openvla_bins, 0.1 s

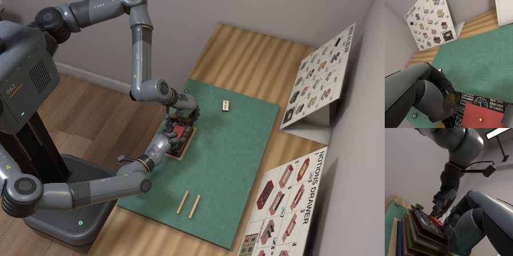R -70 41 1348, 54 -14 83, 40 -83 -40, 0, tips 23 44 80, 23 37 118, 6 44 75, -13 41 66. L -18 -33 1398, -1 58 82, -92 32 -23, 16, tips 18 -31 123, 25 -65 124, 6 -63 124, -13 -41 58. Base. Camera 1205, 0 -59 -81

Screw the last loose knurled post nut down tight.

128 128 128 128 128 128 1 128 128 128 128 128 128 128 128 128 128 128 128 128 128 128 127 152 162 3 128 127 127 127 128 128 128 129 128 128 128 128 128 128 128
